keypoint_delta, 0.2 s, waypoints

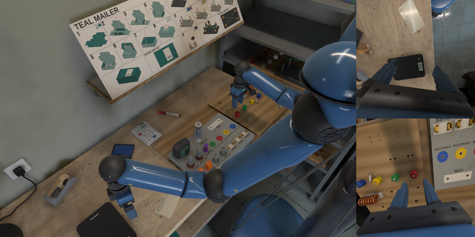R 253 942 975, 0 100 -1, -72 -1 -70, 40. L -231 834 387, 0 100 0, 40 0 -92, 94. Base. Camera 1880, -5 73 68, 100 7 0

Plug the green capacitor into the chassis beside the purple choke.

R536521529501500501501501501 L500500500 B500500500
